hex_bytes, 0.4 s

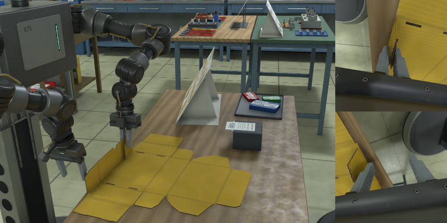R -334 677 1137, 9 99 15, -93 3 36, 70. L -179 672 1339, -3 98 -17, 93 -4 -36, 10. Base. Camera 726, -1 37 93, 100 3 0

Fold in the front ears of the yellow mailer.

7E75928088008008005D7800800800800800800FFF800800800
